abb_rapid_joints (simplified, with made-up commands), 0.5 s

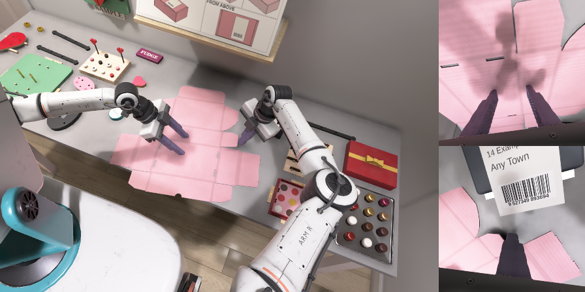R joints 76 27 -88 60 -86 76 -115, 571 -160 827, -5 22 -97, -56 -81 -16, 0. L joints 57 36 -75 93 -101 56 -29, 487 33 819, 11 -54 -84, 98 20 0, 58. Torso joints 375. Base. Camera 90 -191 1601, 48 11 -87, 34 -94 7
T_ROB_R: MoveAbsJ [76.1,26.7,-87.8,59.7,-86.0,75.9,-115.4], v10, fine, tool0;
T_ROB_R: g_MoveTo 0.0;
T_ROB_L: MoveAbsJ [57.4,35.9,-75.2,93.4,-100.8,56.2,-28.9], v10, fine, tool0;
T_ROB_L: g_MoveTo 58.0;
Set_torso [375.1];
Set_base [0.0,0.0,0.0];

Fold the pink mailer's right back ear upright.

T_ROB_R: MoveAbsJ [75.6,26.4,-84.0,60.6,-80.5,76.1,-116.2], v150, fine, tool0;
T_ROB_R: g_MoveTo 0.5;
T_ROB_L: MoveAbsJ [56.9,35.3,-76.1,92.5,-102.2,56.1,-28.4], v30, fine, tool0;
Set_torso [374.3];
Set_base [0.0,0.1,0.0];
